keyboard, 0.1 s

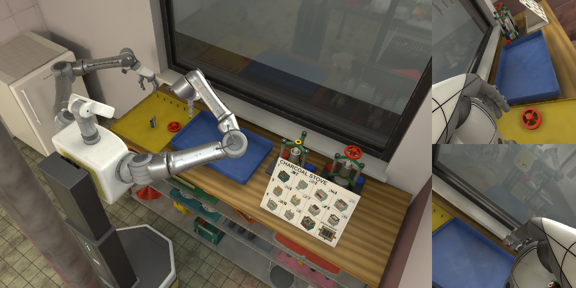R -102 1152 1288, 0 100 0, 57 0 82, 104, tips 9 -10 133, 25 112 135, 6 113 135, -11 113 131. L -408 1320 1649, -4 100 -2, -99 -4 12, 45, tips 14 -21 134, 25 -82 135, 6 -81 135, -11 -43 71. Base. Camera 2407, -1 74 67, 100 1 0

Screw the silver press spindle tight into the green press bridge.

R> a1 L> a1 f19 w1 x1
